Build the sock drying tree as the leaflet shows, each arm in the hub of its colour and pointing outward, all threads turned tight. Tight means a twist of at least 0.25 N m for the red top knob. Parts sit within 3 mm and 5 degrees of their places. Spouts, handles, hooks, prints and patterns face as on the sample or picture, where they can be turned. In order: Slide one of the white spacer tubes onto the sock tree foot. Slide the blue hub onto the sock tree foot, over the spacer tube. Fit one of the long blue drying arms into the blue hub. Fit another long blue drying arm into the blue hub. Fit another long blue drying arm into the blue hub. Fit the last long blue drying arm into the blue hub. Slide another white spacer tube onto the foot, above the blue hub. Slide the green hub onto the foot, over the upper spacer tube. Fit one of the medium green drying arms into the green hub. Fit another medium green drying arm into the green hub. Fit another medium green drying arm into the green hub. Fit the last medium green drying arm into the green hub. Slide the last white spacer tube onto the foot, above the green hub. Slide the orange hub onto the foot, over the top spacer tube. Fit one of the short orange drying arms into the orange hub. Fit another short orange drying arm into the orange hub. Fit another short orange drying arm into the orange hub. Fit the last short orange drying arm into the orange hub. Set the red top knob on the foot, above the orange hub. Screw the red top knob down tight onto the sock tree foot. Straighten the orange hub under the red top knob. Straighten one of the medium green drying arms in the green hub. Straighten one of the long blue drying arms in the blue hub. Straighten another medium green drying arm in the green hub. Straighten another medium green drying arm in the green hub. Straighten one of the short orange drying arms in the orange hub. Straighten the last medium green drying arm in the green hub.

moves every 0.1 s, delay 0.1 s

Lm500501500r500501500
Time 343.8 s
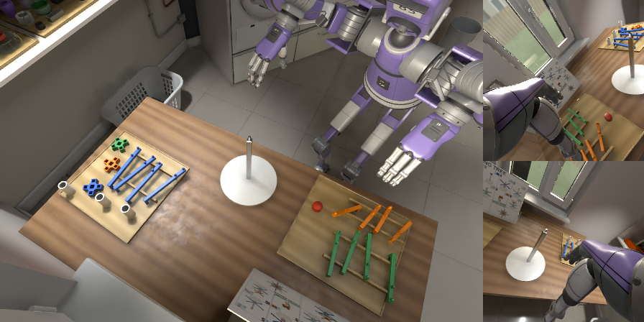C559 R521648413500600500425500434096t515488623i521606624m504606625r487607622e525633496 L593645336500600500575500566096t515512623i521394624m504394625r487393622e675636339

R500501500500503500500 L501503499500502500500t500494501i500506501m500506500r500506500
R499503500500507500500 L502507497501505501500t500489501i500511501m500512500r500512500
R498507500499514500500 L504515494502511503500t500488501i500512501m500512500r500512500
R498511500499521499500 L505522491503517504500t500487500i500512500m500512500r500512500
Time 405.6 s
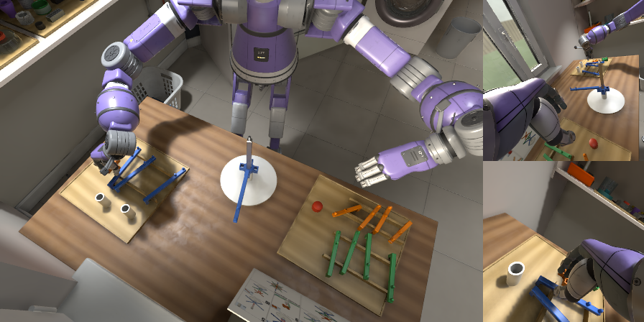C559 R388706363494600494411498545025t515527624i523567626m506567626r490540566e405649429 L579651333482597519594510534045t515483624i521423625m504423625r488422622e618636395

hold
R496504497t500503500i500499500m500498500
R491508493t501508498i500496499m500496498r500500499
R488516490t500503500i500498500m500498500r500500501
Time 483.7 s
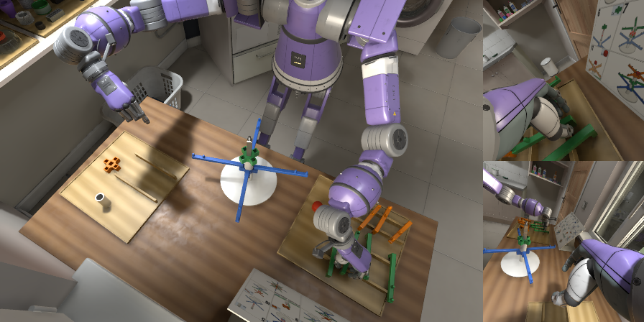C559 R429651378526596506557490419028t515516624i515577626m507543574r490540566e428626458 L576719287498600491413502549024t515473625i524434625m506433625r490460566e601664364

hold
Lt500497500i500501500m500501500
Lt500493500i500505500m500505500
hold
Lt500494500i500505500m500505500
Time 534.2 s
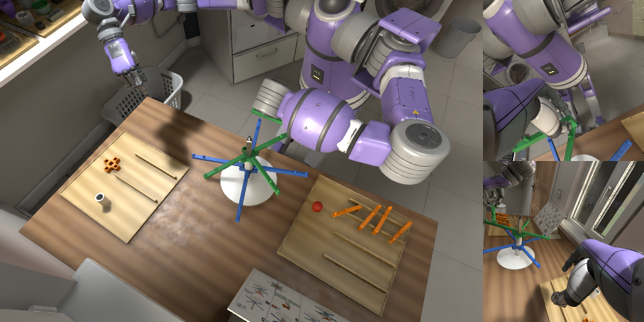C559 R425652407526597497525490404028t515516624i515577626m507543574r490540566e453626482 L533661378510600498453503412007t514466624i524444625m505443625r490457555e578610319

L440513503501524501500e433509532
L443517494500522501500e445511533
L450519488500520501500e456511531
L463519486500515501500
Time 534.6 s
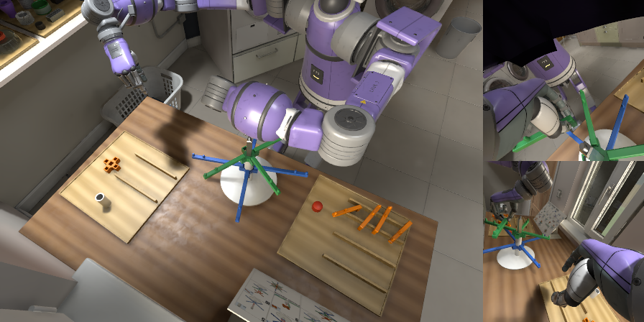C559 R425651407526597497525490404028t515516624i515577626m507543574r490540566e453626482 L509667378509600496427504432007t514466624i524444625m505443625r490457555e551613330

L477518486500510501500
L489513488499506501500
L497509492
L500504496
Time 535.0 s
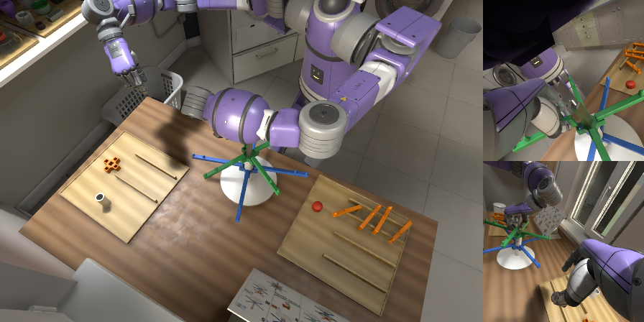C559 R425652407526597497525490404028t515516624i515577626m507543574r490540566e453626482 L501673373508600495418504442007t514466624i524444625m505443625r490457555e541617337

hold
L500500500
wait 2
L500501500
L500503500
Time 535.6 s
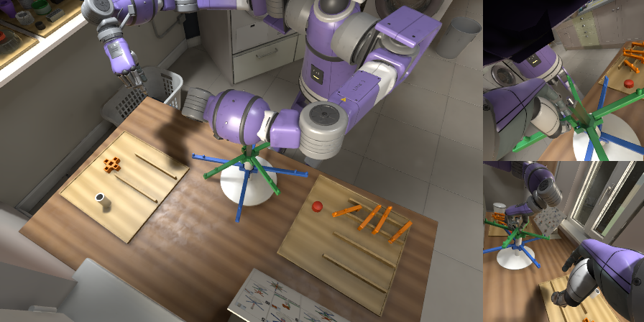C559 R425652407526596496525490404028t515516624i515577626m507543574r490540566e453626482 L501674372507600495418503442007t514466624i524444625m505443625r490457555e541617337

L500505500
L501507500500499500500
L501508500
L500510500
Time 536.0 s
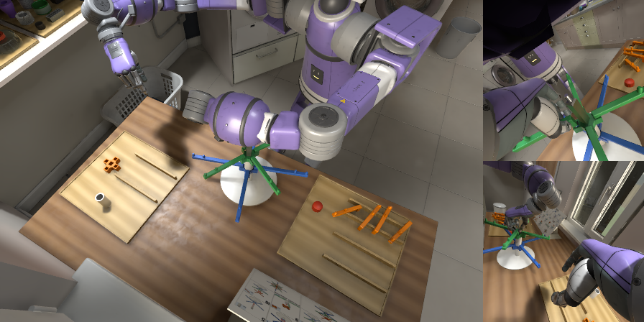C559 R425652407526596496525490404028t515516624i515577626m507543574r490540566e453626482 L501676372507600495419503442007t514466624i524444625m505443625r490457555e541618337

L500510500
L500512500501500501500
L501513499
L501514498501499501500e502504499
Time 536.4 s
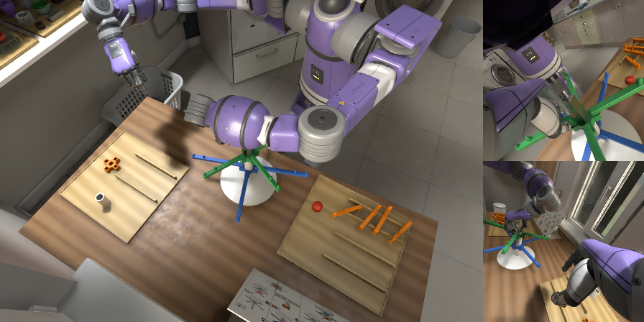C559 R425652408526596496525490404028t515516624i515577626m507543574r490540566e453626482 L501679373506600496419503441007t514466624i524445625m505443625r490457555e541620337

L501513498
L501512499501499500500
L500511499
L500511499501500500500
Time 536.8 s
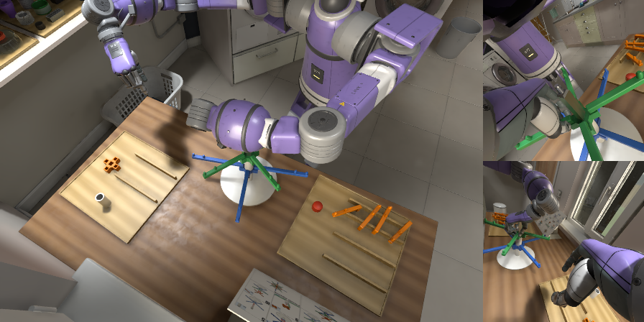C559 R425652408526596496525490404028t515516624i515577626m507543574r490540566e453626482 L501682372506600497420503441007t514466624i524445625m505443625r490457555e542621337

hold
hold
L501507499501500500500
L501503499
L501499499501500501500
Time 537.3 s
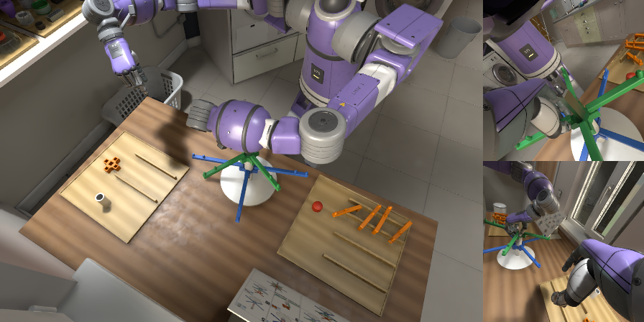C559 R425652408526596496525490404028t515516624i515577626m507543574r490540566e453626482 L501682372505600497419503441007t514466624i524445625m505443625r490457555e542622337

L501496499502501501500
L500495499502501501500
L500495499502500501500
L500496500
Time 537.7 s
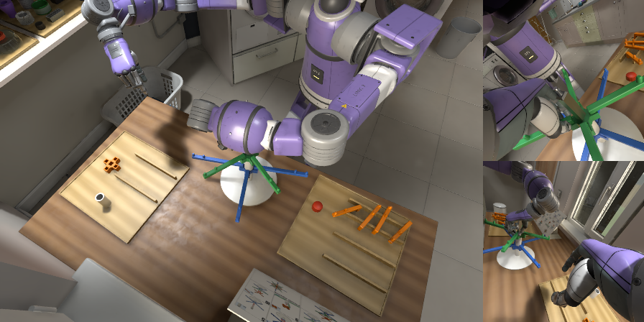C559 R425652407526596496525490404028t515516624i515577626m507543574r490540566e453626482 L502681372504600499419503442007t514466624i524445625m505443625r490457555e543622336

hold
hold
hold
L499503502497501498500
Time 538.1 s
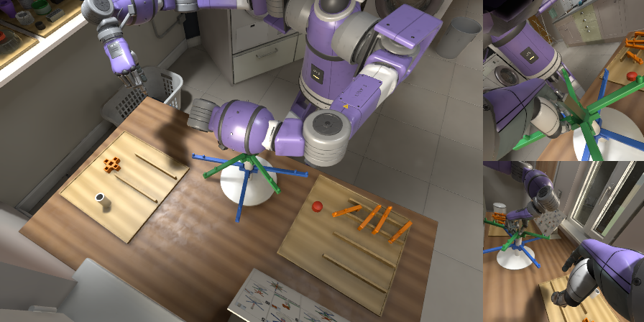C559 R425651407526597496525490404028t515516624i515577626m507543574r490540566e453626482 L502680372503600500419503441007t514466624i524445625m505443625r490457555e544621335

L499505502495502497500t503481493i498509496m500509495
L499505502496502497500t501493498i499503499m500503499
L500502501498501499500t500501500i500499500m500499500
Lt500501500i500499500m500499500
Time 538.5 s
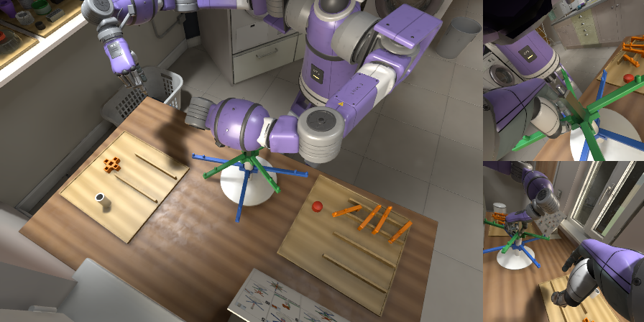C559 R425652407526596496525490404028t515516624i515577626m507543574r490540566e453626482 L501681372507600495418503443008t514467624i524444625m505443625r490457555e542622337

Lt500502500i500498500m500498500
Lt500502500i500498500m500498500
Lt500505500i500493500m500494500r500501502
Lt500505500i500492500m500493500r500501505
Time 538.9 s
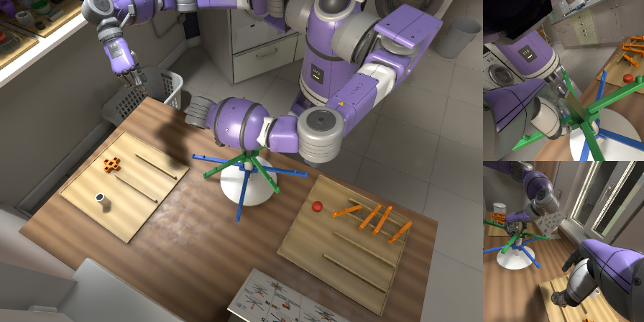C559 R425652407526596496525490404028t515516624i515577626m507543574r490540566e453626482 L501681373506600495418502443014t514469624i524441625m505440625r490457555e541621338

Lt501503500m501494500r500501505
Lr500501505
L500499500r500501505
L499497501r500501505
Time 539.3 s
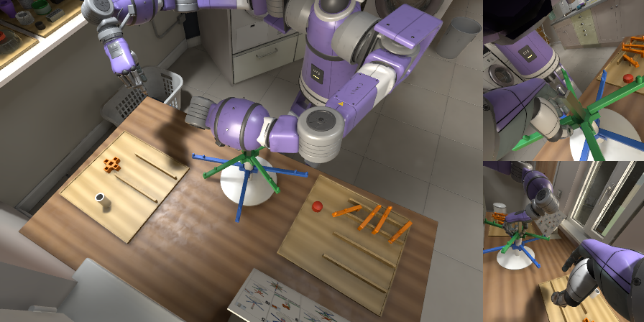C559 R425652407526596496525490404028t515516624i515577626m507543574r490540566e453626482 L501681373507600495418503443024t515473624i524434625m506434625r490458561e541621338

L498493503500499500500
L497489504500497500500r500501502
L495488503500493499500t500499500e500492500
L493490500500485499500e501493498
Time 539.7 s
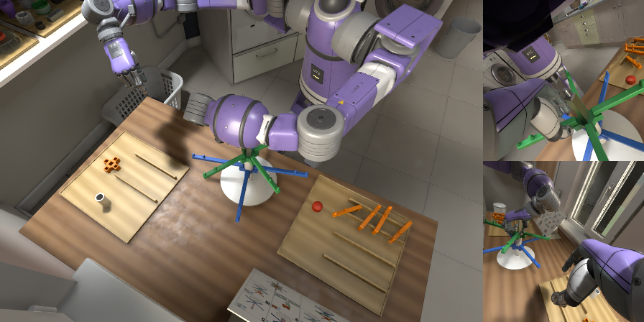C559 R425652407526596496525490404028t515516624i515577626m507543574r490540566e453626482 L501678374507600495420503441025t515473624i524434625m506434625r490460566e541620338

L492495496500478499500e506498494
L492500490500472499500e512502489
L492503485500468498500e515504486
L493502479500465498500e521503482
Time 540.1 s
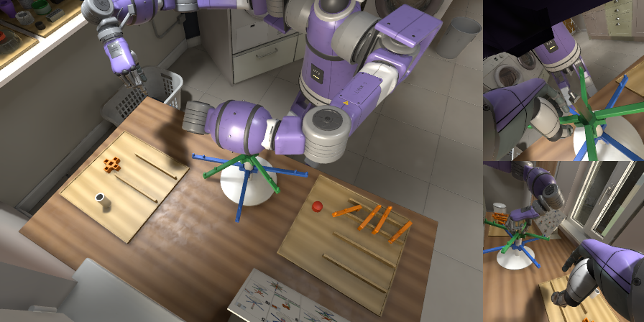C559 R425651407526597496525490404028t515516624i515577626m507543574r490540566e453626482 L497676371510599498443504418024t515472624i524434625m506434625r490460566e543619336

L494498475500465498500e524501481
L495494469500465498500e527498480
L496491465501465498500e529496481
L498486459501465498500e531494481
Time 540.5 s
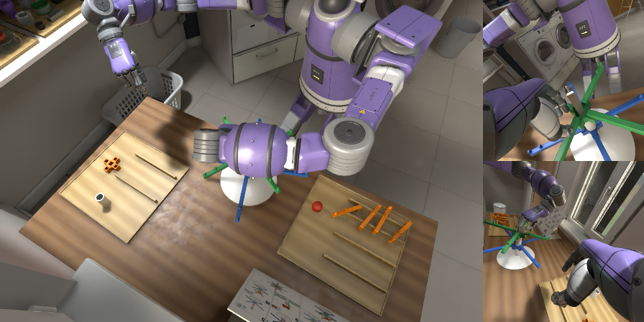C559 R425652407526596497525490404028t515516624i515577626m507543574r490540566e453626482 L496675358513599505497505400024t515472624i524434625m506434625r490460566e556619327

L499482454501466498500e532492483
L502481448502467498500e532492485
L503477444502467498500
L506474442502468498500
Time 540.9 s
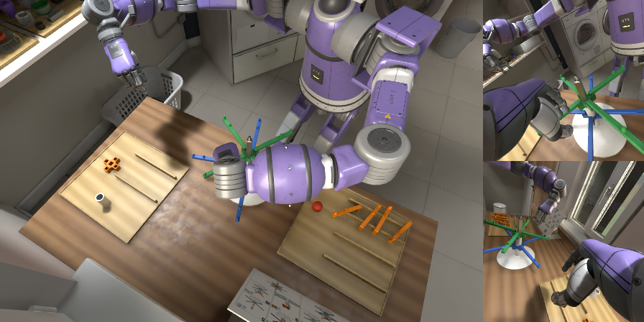C559 R425651407526596496525490404028t515516624i515577626m507543574r490540566e453626482 L496668341512598513538507408024t515472624i524434625m506434625r490460566e566617322

L508476442503469498500
L510476441503469499500e526491493
L513477440503469499500e525490494
L514480446503471499500e524492496
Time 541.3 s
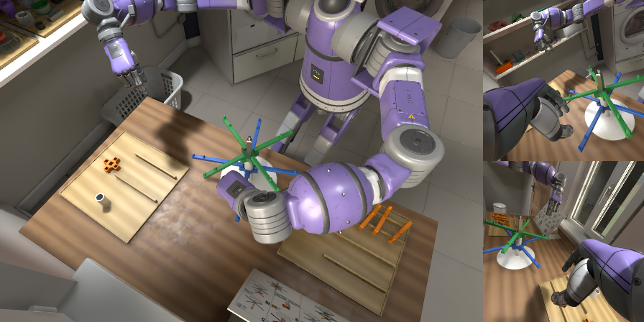C559 R425652407526596496525490404028t515516624i515577626m507543574r490540566e453626482 L500657317507597521575509434024t515472624i524434625m506434625r490460566e578613319

L514486454503474499500e521496497
L511490467502480500500e518496498
L508495478501486500500
L504498490500494500500
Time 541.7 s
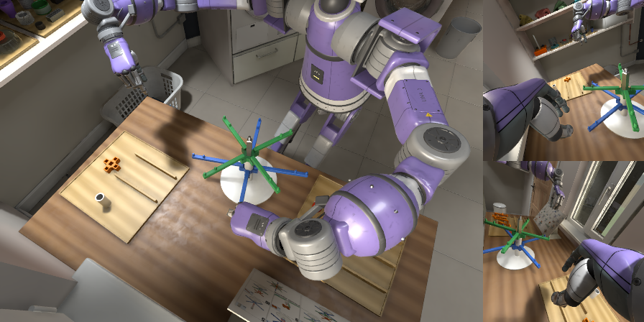C559 R425651407526597496525490404028t515516624i515577626m507543574r490540566e453626482 L506652301499596527592511463024t515472624i524434625m506434625r490460566e587611318

hold
hold
hold
B499498503
B498495510
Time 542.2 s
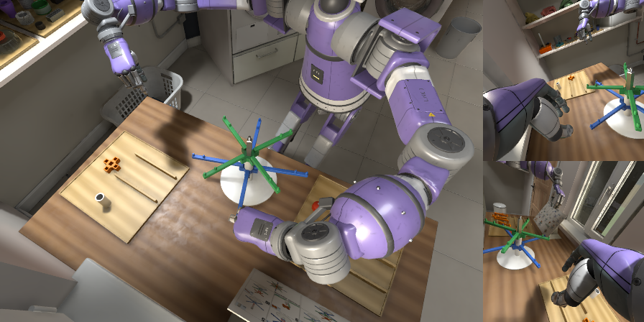C559 R425652407526596496525490404028t515516624i515577626m507543574r490540566e453626482 L507652299498596526594511466024t515472624i524434625m506434625r490460566e588611318

B496489521
B494483533
B492477544
B490473554
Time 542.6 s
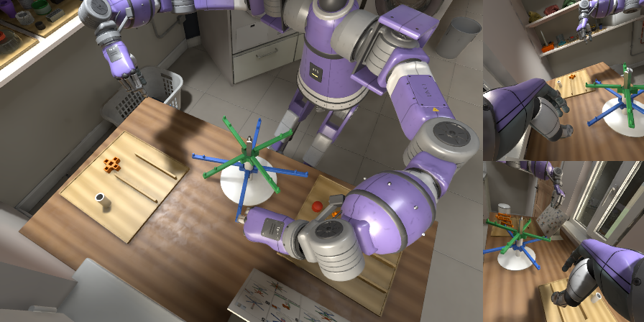C559 R426652403526597498530490405028t515516624i515577626m507543574r490540566e449626479 L513652299497596526595511471024t515472624i524434625m506434625r490460566e593611323

B489468563
B488465569
B487463573
B487461576
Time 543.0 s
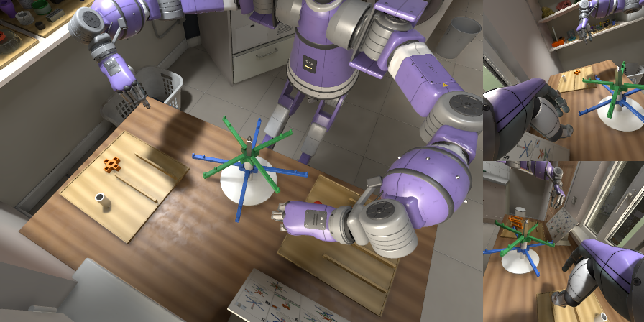C559 R428651391526597502546490412028t515516624i515577626m507543574r490540566e439626470 L532652304493596525599511488024t515472624i524434625m506434625r490460566e607611340

B487461577
B487460577
B487462574
B488464569
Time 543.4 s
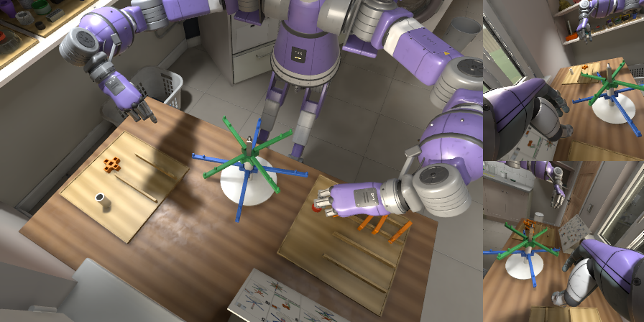C559 R436651375525596509566490425028t515516624i515577626m507543574r490540566e425626452 L557652315487596523599511512024t515472624i524434625m506434625r490460566e622611372

B489469562
B491473554
B492477546
B493482535
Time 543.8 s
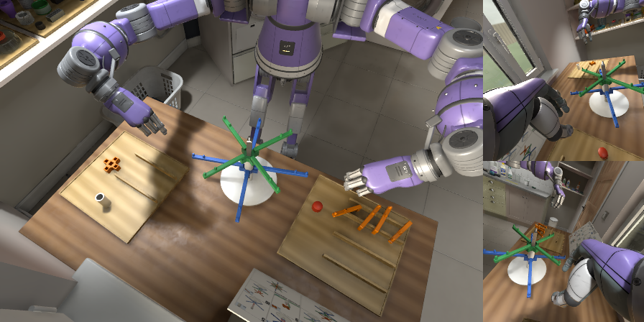C559 R442652366523596512577490436028t515516624i515577626m507543574r490540566e421626443 L571651326483597520596511527024t515472624i524434625m506434625r490460566e627611389

B495488524
B498494512
hold
hold
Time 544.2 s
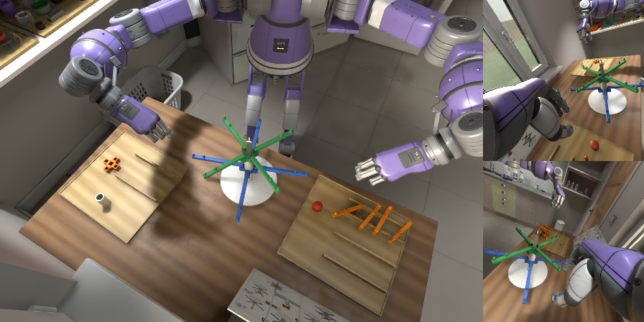C559 R445651362522596514581490443028t515516624i515577626m507543574r490540566e419626437 L577651332482597519593511534024t515472624i524434625m506434625r490460566e628611399

hold
hold
hold
hold
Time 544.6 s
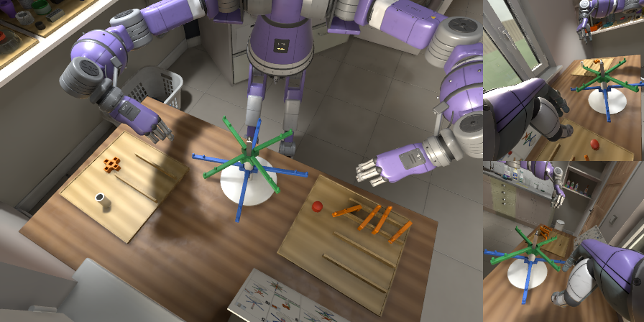C559 R446652362522596514581490442028t515516624i515577626m507543574r490540566e419626437 L578652332482597519593511534024t515472624i524434625m506434625r490460566e628611398

hold
R497503499500504500500
R493506499501509500500
R486511498502517499500
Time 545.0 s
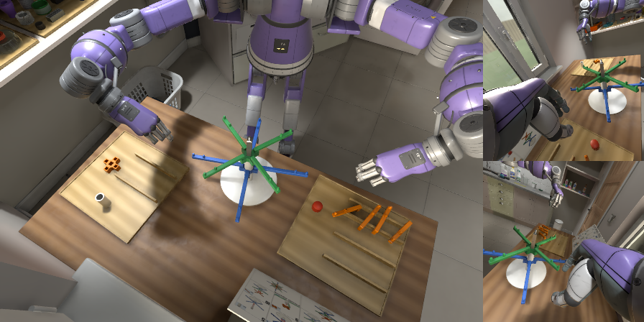C559 R445652362523596513579490439028t515516624i515577626m507543574r490540566e418626437 L578652331482597519593511534024t515472624i524434625m506434625r490460566e628611398

R481515497502523498500
R475521496502529498500
R472524496502532498500
R469527496503534497500
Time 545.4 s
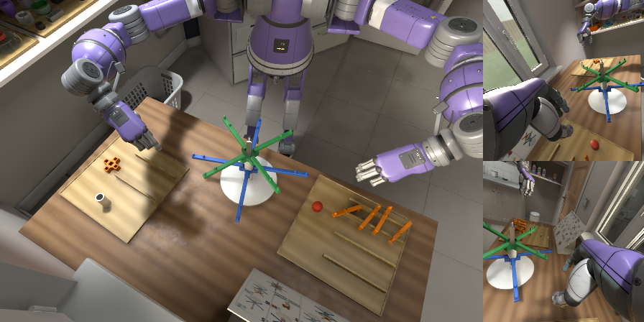C559 R437659360528596508554491416028t515516624i515577626m507543574r490540566e415628445 L578652332482597519593511534024t515472624i524434625m506434625r490460566e628611398

R469528496502534496500
R468529496502534496500
R466531496502535496500
R465532497501534495500e497498515
